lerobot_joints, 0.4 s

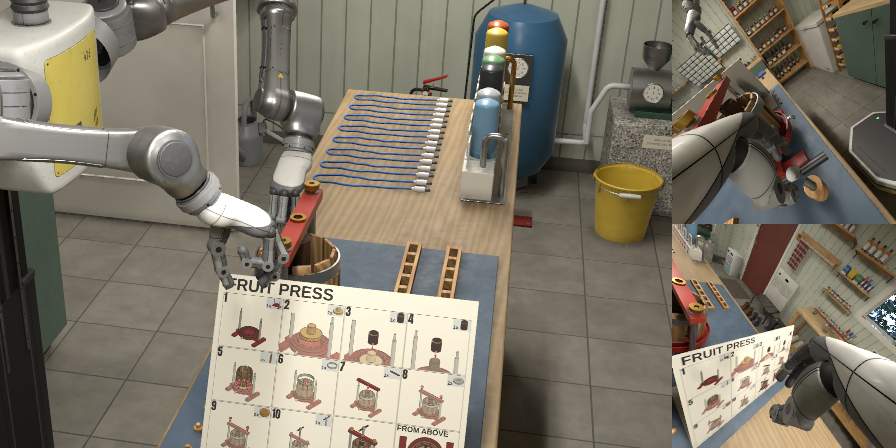R joints 92 104 -98 130 85 -39 23, 547 -399 370, 0 0 -100, 90 43 0, 33, tips 14 26 135, 26 75 135, 7 75 135, -11 44 71. L joints 89 71 -120 130 99 -16 -35, 462 198 157, 0 0 -100, 0 100 0, 42, tips 14 -22 134, 26 -80 135, 7 -80 135, -11 -44 71. Torso joints 903. Base. Camera 898 -1660 1110, -15 88 -45, 98 18 2
{"right_j1.pos": 92.4, "right_j2.pos": 104.2, "right_j3.pos": -97.7, "right_j4.pos": 129.6, "right_j5.pos": 85.0, "right_j6.pos": -39.0, "right_j7.pos": 23.5, "right_grip.pos": 32, "right_thumb_x.pos": 14.4, "right_thumb_y.pos": 25.7, "right_thumb_z.pos": 134.6, "right_index_x.pos": 25.6, "right_index_y.pos": 75.2, "right_index_z.pos": 135.4, "right_middle_x.pos": 6.7, "right_middle_y.pos": 75.3, "right_middle_z.pos": 135.3, "right_ring_x.pos": -10.6, "right_ring_y.pos": 43.7, "right_ring_z.pos": 71.1, "left_j1.pos": 89.4, "left_j2.pos": 70.6, "left_j3.pos": -119.6, "left_j4.pos": 129.7, "left_j5.pos": 99.4, "left_j6.pos": -15.6, "left_j7.pos": -34.7, "left_grip.pos": 41, "left_thumb_x.pos": 13.8, "left_thumb_y.pos": -21.5, "left_thumb_z.pos": 133.6, "left_index_x.pos": 25.6, "left_index_y.pos": -79.9, "left_index_z.pos": 135.3, "left_middle_x.pos": 6.6, "left_middle_y.pos": -80.1, "left_middle_z.pos": 135.0, "left_ring_x.pos": -10.6, "left_ring_y.pos": -43.5, "left_ring_z.pos": 71.1, "t1.pos": 903.2, "forward.pos": 0.0, "left.pos": 0.0, "turn_left.pos": 0.0}

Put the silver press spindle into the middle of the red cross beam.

{"right_j1.pos": 92.4, "right_j2.pos": 104.2, "right_j3.pos": -97.7, "right_j4.pos": 129.4, "right_j5.pos": 85.2, "right_j6.pos": -39.0, "right_j7.pos": 23.2, "right_grip.pos": 32, "right_thumb_x.pos": 14.2, "right_thumb_y.pos": 25.8, "right_thumb_z.pos": 134.6, "right_index_x.pos": 25.8, "right_index_y.pos": 75.8, "right_index_z.pos": 135.6, "right_middle_x.pos": 6.5, "right_middle_y.pos": 75.7, "right_middle_z.pos": 135.3, "right_ring_x.pos": -10.6, "right_ring_y.pos": 43.7, "right_ring_z.pos": 70.3, "left_j1.pos": 89.1, "left_j2.pos": 70.6, "left_j3.pos": -119.5, "left_j4.pos": 129.5, "left_j5.pos": 99.5, "left_j6.pos": -15.6, "left_j7.pos": -35.0, "left_grip.pos": 41, "left_thumb_x.pos": 14.3, "left_thumb_y.pos": -21.6, "left_thumb_z.pos": 133.7, "left_index_x.pos": 25.9, "left_index_y.pos": -80.4, "left_index_z.pos": 135.4, "left_middle_x.pos": 6.6, "left_middle_y.pos": -80.1, "left_middle_z.pos": 135.0, "left_ring_x.pos": -10.6, "left_ring_y.pos": -43.9, "left_ring_z.pos": 70.4, "t1.pos": 903.1, "forward.pos": 0.0, "left.pos": 0.0, "turn_left.pos": 0.0}
